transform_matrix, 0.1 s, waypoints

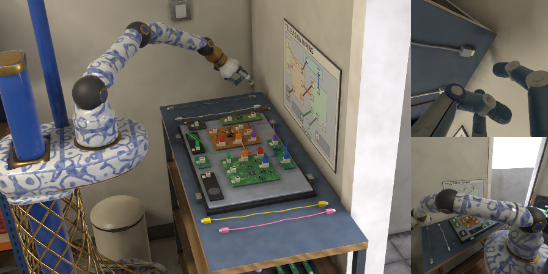R 694 386 69, 66 -2 -75, 75 -4 66, 41, tips 0 28 102, 24 14 146, -25 14 147. Base. Camera 105 -1732 1053, 16 86 -49, 97 -22 -6
matrix: 0.039 0.748 0.662 0.694 0.999 -0.037 -0.017 0.386 0.012 0.662 -0.749 0.069; gripper: 0.041; thumb: 0.000 0.028 0.102; index: 0.024 0.014 0.146; middle: -0.025 0.014 0.147
base: 0.000 0.000 0.000

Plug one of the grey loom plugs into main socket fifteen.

matrix: 0.041 0.750 0.660 0.696 0.999 -0.046 -0.010 0.389 0.023 0.660 -0.751 0.061; thumb: 0.000 0.028 0.103
